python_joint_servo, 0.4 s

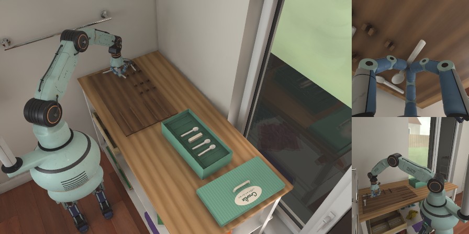R joints 52 55 68 7 53 -159, 371 -504 51, 0 0 -100, -22 97 0, 5, tips 0 -16 133, 6 5 132, -6 5 132. Torso joints 281. Base. Camera -1107 -31 1274, 58 -35 -73, -52 -85 0
arm.servo_j([0.906, 0.963, 1.182, 0.126, 0.918, -2.775])
arm.gripper.move(0.005)
arm.move_thumb(0.000, -0.016, 0.133)
arm.move_index(0.006, 0.005, 0.132)
arm.move_middle(-0.006, 0.005, 0.132)
torso.move(0.281)
base.move(0.000, 0.000, 0.000)

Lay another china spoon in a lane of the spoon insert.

arm.servo_j([1.057, 0.857, 1.398, 0.149, 0.832, -2.647])
arm.gripper.move(0.000)
arm.move_thumb(0.000, -0.009, 0.129)
arm.move_index(0.000, 0.000, 0.127)
arm.move_middle(0.000, -0.001, 0.127)
